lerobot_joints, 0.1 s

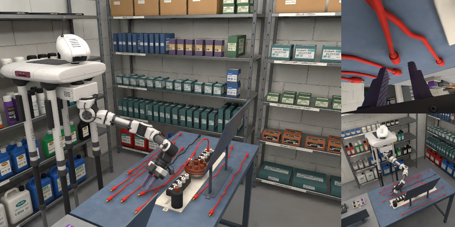R joints -31 70 79 75 -111 -82 -105, 779 -206 43, -29 -64 -71, 91 -41 0, 32. Torso joints 677. Base. Camera 1472 -1234 835, -45 84 -31, 88 47 -1
{"j1.pos": -31.2, "j2.pos": 70.4, "j3.pos": 78.8, "j4.pos": 74.6, "j5.pos": -111.4, "j6.pos": -82.3, "j7.pos": -105.1, "grip.pos": 29, "t1.pos": 676.7, "forward.pos": 0.0, "left.pos": 0.0, "turn_left.pos": 0.0}

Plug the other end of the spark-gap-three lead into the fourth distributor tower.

{"j1.pos": -31.2, "j2.pos": 68.5, "j3.pos": 79.6, "j4.pos": 75.6, "j5.pos": -110.1, "j6.pos": -80.7, "j7.pos": -105.3, "grip.pos": 27, "t1.pos": 676.7, "forward.pos": 0.0, "left.pos": 0.0, "turn_left.pos": 0.0}
